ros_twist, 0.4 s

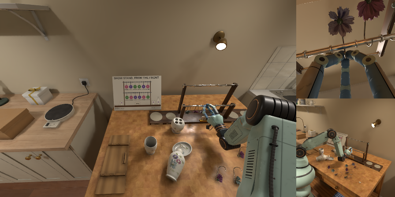R 612 -228 169, 97 12 20, -22 76 61, 0, tips 0 -7 147, 6 4 147, -9 4 147. Base. Camera 55 207 684, 79 -3 -61, -4 -100 0

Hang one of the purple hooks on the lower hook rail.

twist: {linear: {x: 0.000, y: 0.001, z: -0.003}, angular: {x: 0.00, y: 0.00, z: 0.00}}
gripper: {position: 0.014}
thumb: {thumb_x: 0.000, thumb_y: -0.024, thumb_z: 0.001}
index: {index_x: 0.021, index_y: 0.012, index_z: 0.001}
middle: {middle_x: -0.016, middle_y: 0.011, middle_z: -0.001}
cmd_vel: {linear: {x: 0.000, y: 0.000}, angular: {z: 0.000}}
